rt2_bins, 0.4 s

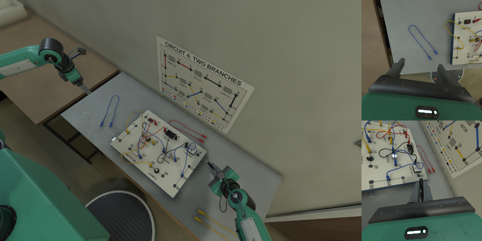R 558 -282 155, 43 68 -60, 88 -17 44, 10. L 467 423 256, 17 -5 -98, -25 -97 0, 90. Base. Camera 262 -276 898, 45 28 -84, 61 -79 6

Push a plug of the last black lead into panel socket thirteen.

0 122 143 148 65 84 189 254 128 128 128 128 128 128 45 128 128 128
